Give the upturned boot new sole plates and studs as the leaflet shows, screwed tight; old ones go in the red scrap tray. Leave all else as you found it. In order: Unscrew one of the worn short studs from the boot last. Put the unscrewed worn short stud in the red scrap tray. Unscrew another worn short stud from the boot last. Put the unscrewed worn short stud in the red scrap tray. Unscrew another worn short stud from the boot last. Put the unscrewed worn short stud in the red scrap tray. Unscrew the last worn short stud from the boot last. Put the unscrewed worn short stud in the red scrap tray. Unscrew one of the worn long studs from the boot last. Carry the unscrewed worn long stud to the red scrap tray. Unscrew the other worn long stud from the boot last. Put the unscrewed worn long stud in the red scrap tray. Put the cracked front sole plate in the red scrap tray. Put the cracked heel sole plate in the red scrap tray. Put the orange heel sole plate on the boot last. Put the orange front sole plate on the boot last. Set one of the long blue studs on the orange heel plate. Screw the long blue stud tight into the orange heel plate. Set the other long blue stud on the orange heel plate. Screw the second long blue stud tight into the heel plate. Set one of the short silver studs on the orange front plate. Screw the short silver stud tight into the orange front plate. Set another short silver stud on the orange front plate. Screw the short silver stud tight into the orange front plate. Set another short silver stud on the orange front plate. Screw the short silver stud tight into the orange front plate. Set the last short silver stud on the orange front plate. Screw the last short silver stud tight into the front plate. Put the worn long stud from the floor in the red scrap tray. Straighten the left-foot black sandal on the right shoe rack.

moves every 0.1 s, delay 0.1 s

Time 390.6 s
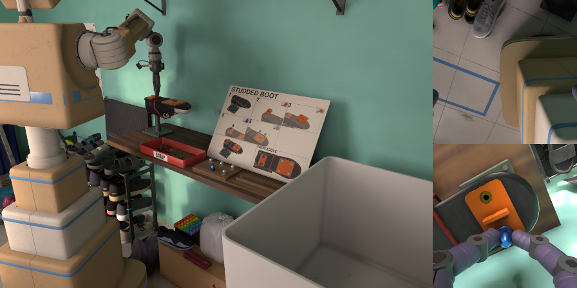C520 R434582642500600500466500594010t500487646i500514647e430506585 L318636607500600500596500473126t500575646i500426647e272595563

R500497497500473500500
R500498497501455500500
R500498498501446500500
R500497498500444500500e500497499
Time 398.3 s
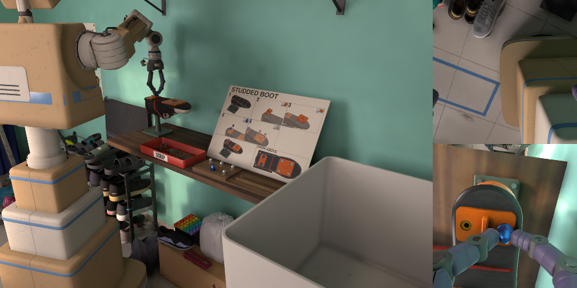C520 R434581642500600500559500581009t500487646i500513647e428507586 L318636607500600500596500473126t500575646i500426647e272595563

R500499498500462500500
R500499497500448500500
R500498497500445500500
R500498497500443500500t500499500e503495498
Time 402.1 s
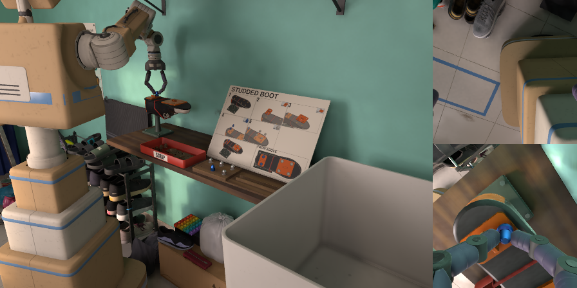C520 R434581642500600500599500513008t500488645i500512646e432499583 L318636607500600500596500473126t500575646i500426647e272595563

R500499498500555501500i500492497e492520507
R500499498500557500500t500506498i500491497
R499499497500557500500t500508497i500489496e493509503
R499499497500558500500i500487495e497501500
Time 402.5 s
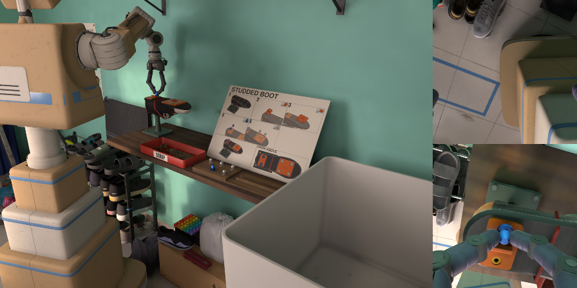C520 R434581642499600500587501451008t500488645i500512646e430506585 L318636607500600500596500473126t500575646i500426647e272595563

R500499497500558500500t500509497i500485494e497501500
R500499497500557500500t500510496i500484493e498503501
R500499498500557500500t500511495i500483492e497503501
R500499497500558500500t500512495i500482492e497503501
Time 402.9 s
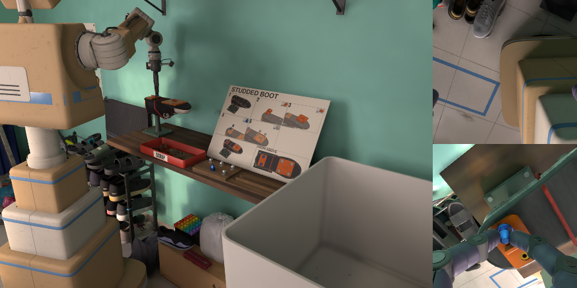C520 R434581642500600500512500401007t500488645i500511646e430506585 L318636607500600500596500473126t500575646i500426647e272595563

R500499497500558500500t500513494i500481491e497503501
R500499497500557500500t500514494i500480490e499502501
R500499497500557500500t500514493i500479489e499502501
R500499497500557500500e498502501
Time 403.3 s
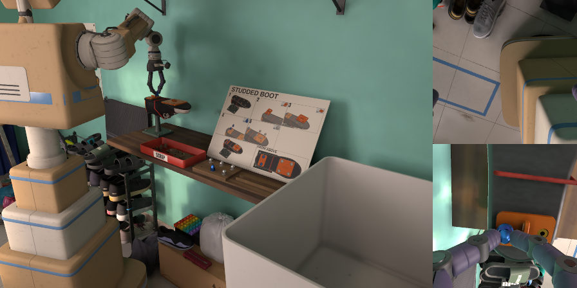C520 R434581642500600500432500426006t500489645i500511646e430506585 L318636607500600500596500473126t500575646i500426647e272595563

R500499497500558500500e497503501
R500499497500556500500e498502501
R500499497500556500500e498502501
R500499497500557500500e498502501
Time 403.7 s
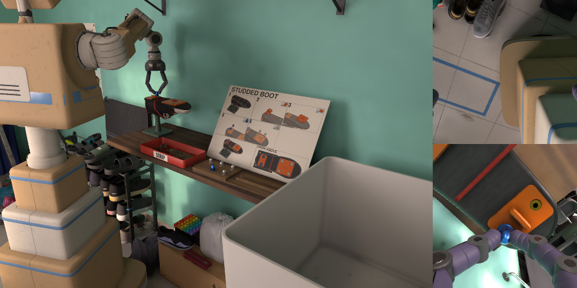C520 R434581642500600500400500502006t500489645i500511646e430506585 L318636607500600500596500473126t500575646i500426647e272595563

R500499497500559500500e498503501
R500499497500559500500e499502501
R500499497500557500500e501501501
R500499497500558500500e501501501
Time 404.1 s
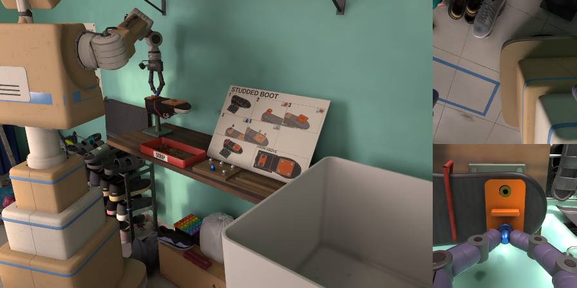C520 R434581642500600500427501568006t500489645i500511646e429506585 L318636607500600500596500473126t500575646i500426647e272595563

R500499497501557500500e500502500
R500499498501557500500e499504501
R500499498500557501500e498505502
R500499498500553500500
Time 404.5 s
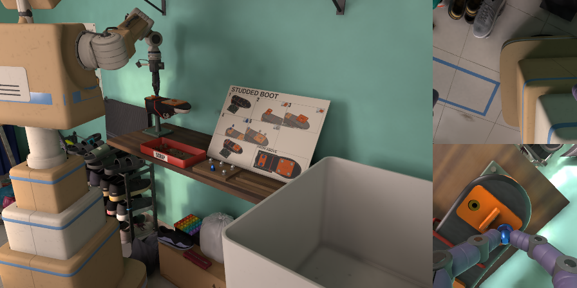C520 R434581642500600500514500599006t500489645i500511646e430506585 L318636607500600500596500473126t500575646i500426647e272595563

R499499498500534500500e496505502
hold
R500499497500502500500
hold
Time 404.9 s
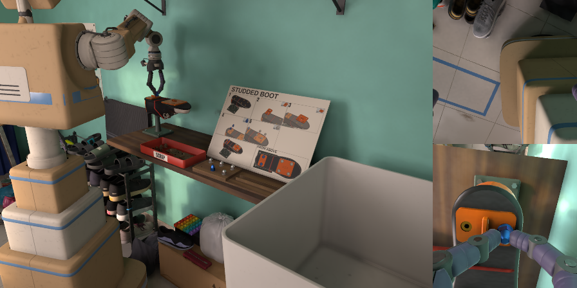C520 R434581642500600500560500580006t500489645i500511646e429507586 L318636607500600500596500473126t500575646i500426647e272595563

hold
R500499497501499500500t500511496i500483493
R500499497501498500500t500504499i500494498
R500499498500496500500t500499500i500501500
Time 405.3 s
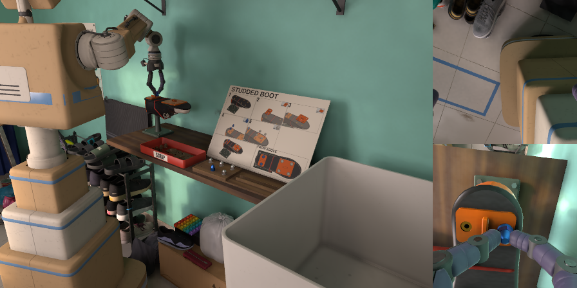C520 R434581642500600500560500580006t500489645i500511646e429507585 L318636607500600500596500473126t500575646i500426647e272595563

R500499498500490500500t500497500i500503500
R500499498500472500500
R500498497500453500500
R500498497500446500500
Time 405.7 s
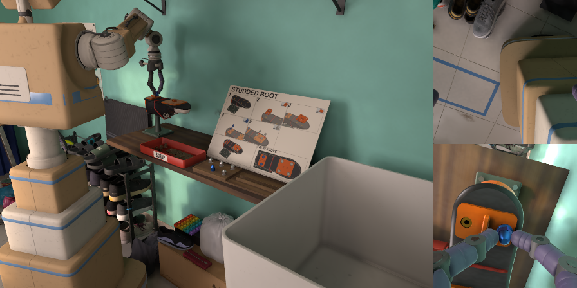C520 R434581642500600500542500591012t500486646i500514646e430506585 L317636607500600500596500473126t500575646i500426647e272595563

R500499497500443500500e502494498
R500499498500444501500t500499500i500501500e500500500
R500499498500443501500e499503501
R500498498500444500500t500498500i500502500e498502501
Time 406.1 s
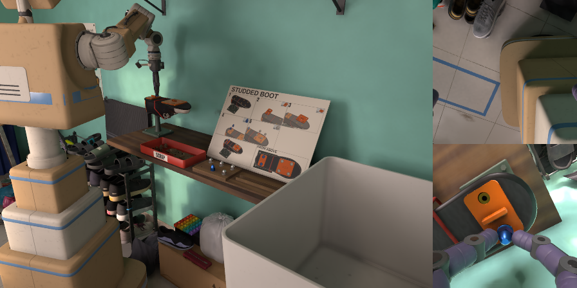C520 R434581642500600500462500592013t500485646i500515646e431502584 L318636607500600500596500473126t500575646i500426647e272595563

R500498498500443500500e498504502
R500499498500442500500e499502501
R500500498500442500500e499503501
R501499497500442500500e499503501
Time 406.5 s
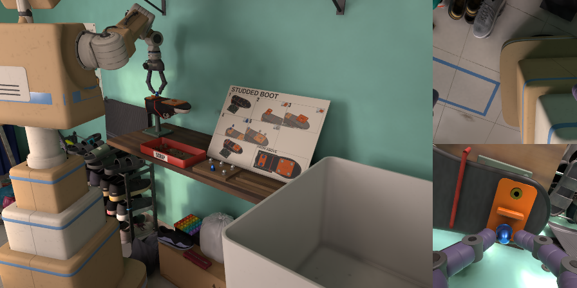C520 R434581642500600500406500535017t500483646i500516646e431502584 L318636607500600500596500473126t500575646i500426647e272595563

R500499498500444500500e499502501
R500499498501442500500e498502501
R500498498501442500500e498503501
R500499498500442500500e498503501
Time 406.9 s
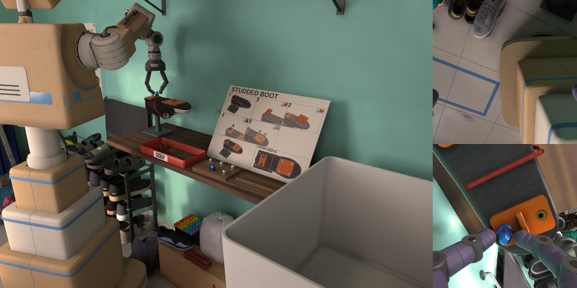C520 R434581642500600500412500453017t500483646i500516646e432502584 L318636607500600500596500473126t500575646i500426647e272595563

R500499498500443500500e497502501
R500499497500443500500e498502501
R500499498500443500500e499502501
R500499498500442500500e499502501
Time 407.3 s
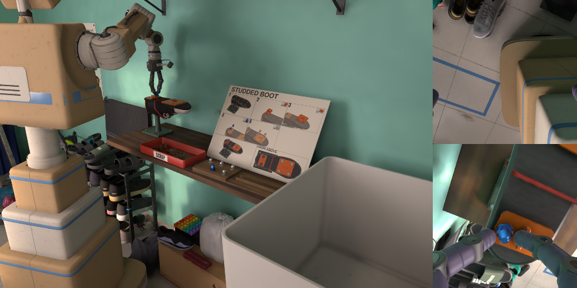C520 R434581642500600500477500403017t500483646i500517646e432502584 L318636607500600500596500473126t500575646i500426647e272595563

R500498498501444500500e499503501
R500499498501443500500e499503501
R500499498500444500500e498502501
R500499498500442500500e498502501
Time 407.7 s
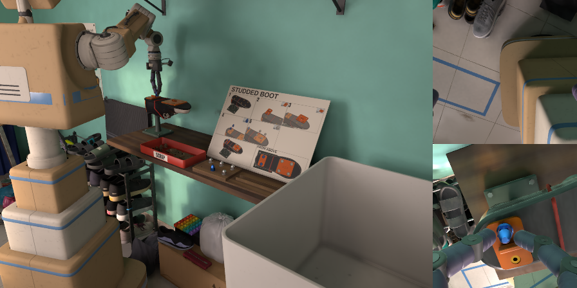C520 R434581642500600500557500418017t500483646i500517646e432502584 L318636607500600500596500473126t500575646i500426647e272595563

R500499497500442500500e499503501
R500499498500443500500
R501499498500447500500
R500499497500466500500
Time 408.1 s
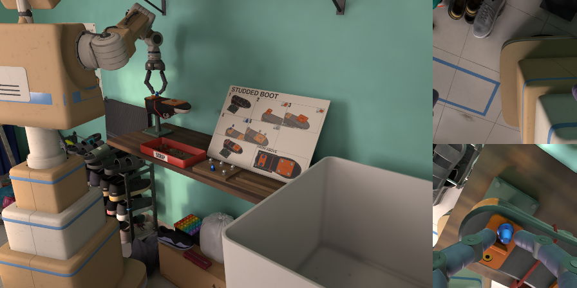C520 R434581642500600500599500489017t500483646i500517646e432501583 L318636607500600500596500473126t500575646i500426647e272595563

R500499498
Rt500499501
hold
Rt500504500i500496500
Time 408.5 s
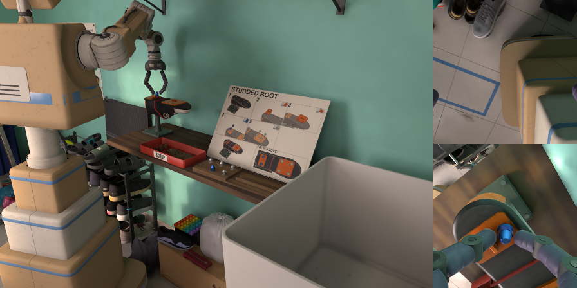C520 R434581642500600500598500519017t500483646i500517646e432499583 L318636607500600500596500473126t500575646i500426647e272595563

Rt500505500
Rt500505500i500496500
Rt500500501i500500501
R500499498500501500500t500505498i500492497
R500499498500503500500
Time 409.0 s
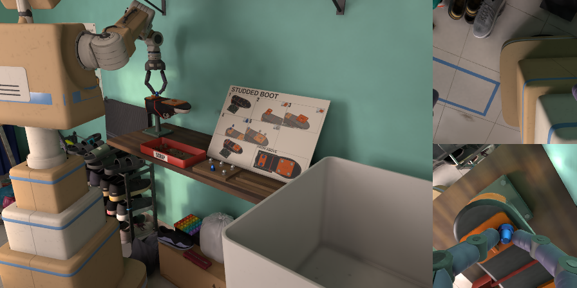C520 R434581642500600500598500518012t500486647i500515647e432499583 L318636607500600500596500473126t500575646i500426647e272595563

R500499498500508500500t500507497i500490496
R500499498501527500500t500506498
R500499498501546500500i500492497
R501499498500555500500i500491497e493518507
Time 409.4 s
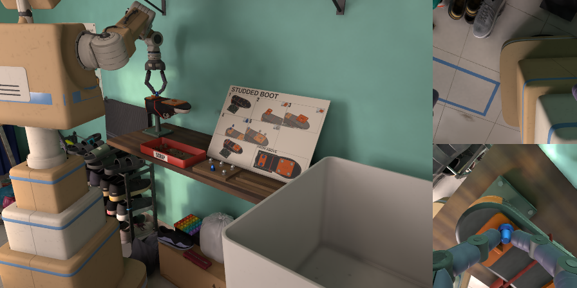C520 R434581642500600500600500490008t500488646i500513646e432500583 L318636607500600500596500473126t500575646i500426647e272595563

R501499498500557500500t500506498i500490497
R500500498500558500500t500507497i500490496e492512504
R500500497500558500500t500509496i500488495e496506502
R500499497500558500500t500509496i500487495e496503501
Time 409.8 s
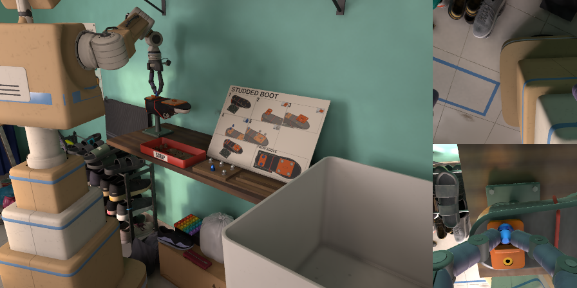C520 R434581642500600500568500426007t500488646i500512646e430505585 L318636607500600500596500473126t500575646i500426647e272595563

R500499497500557500500t500510496i500486494e497503501
R500499497500556500500t500511495i500484493e497501500
R500499497500557500500e497503501
R500499497500557500500t500513494i500482492e497503501
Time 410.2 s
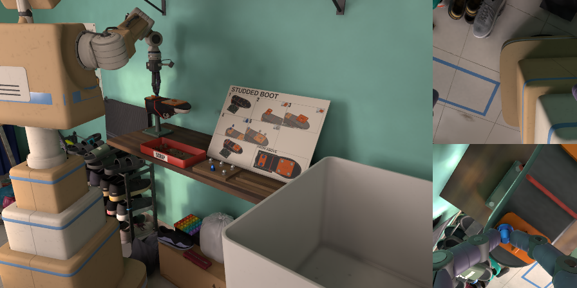C520 R434581642500600500480500402007t500488646i500512646e430506585 L318636607500600500596500473126t500575646i500426647e272595563

R500499497500558500500e498502501
R500499497500557500500t500514494i500480491e498502501
R500500497500557500500t500515493i500479490e497503501
R500499497500557500500e498503501
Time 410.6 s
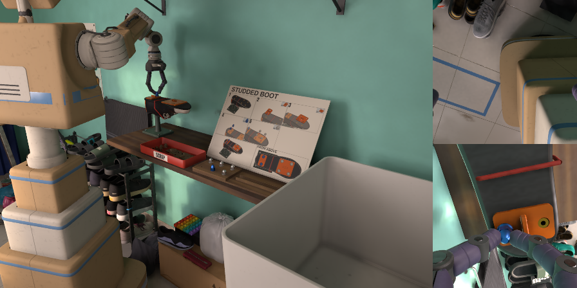C520 R434581642500600500419500442006t500489646i500511646e430506585 L318636607500600500596500473126t500575646i500426647e272595563

R500499497500557500500t500516492i500478489e498501500
R500499497500558500500e499500500
R500499497500557500500e500501501
R500499497500558500500e499502501
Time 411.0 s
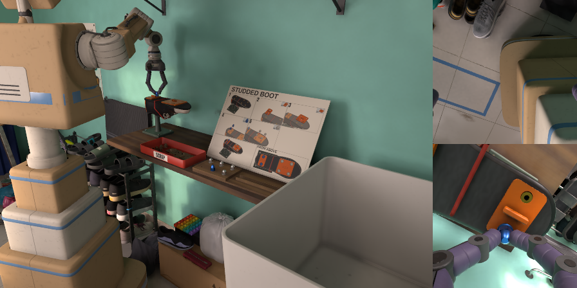C520 R434581642501600500405501533006t500489646i500511646e429506585 L318636607500600500596500473126t500575646i500426647e272595563

R500499497500557500500e498503501
R499499497501558500500e499504501
R499499497501559500500e500503501
R500499498500558501500e499502501
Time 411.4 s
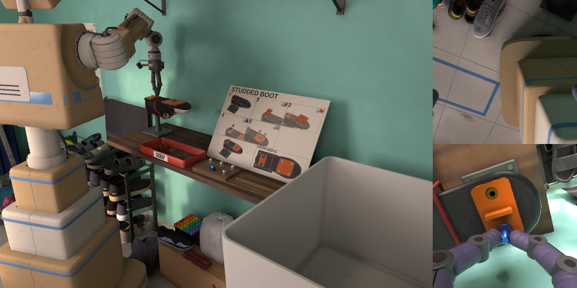C520 R434581642501600500452500588006t500489646i500511646e430506585 L318636607500600500596500473126t500575646i500426647e272595563

R500499498500557501500e497502500
R499499498500558500500e498503501
R500499498500553500500
R500499498500534500500
